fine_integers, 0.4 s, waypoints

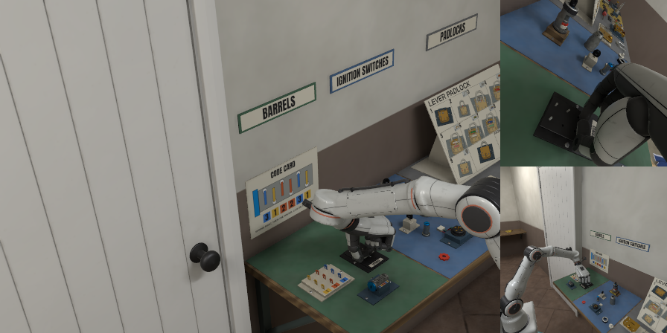R 646 71 12, 1 -9 -100, 13 -99 9, 0, tips 24 57 155, 26 76 157, 9 63 91, -15 60 81, -31 59 74. Base. Camera -526 939 1144, 79 -36 -49, -45 -89 -8
64602,7090,1232,30469,2049,-9,0,2425,5720,15450,2645,7568,15693,927,6290,9105,-1450,5963,8122,-3116,5889,7377,0,0,0

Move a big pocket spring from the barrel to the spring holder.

64604,7073,724,30472,2046,-15,0,2455,6080,15277,2723,7161,15445,924,6279,9134,-1446,5916,8140,-3067,5883,7366,7,-5,1
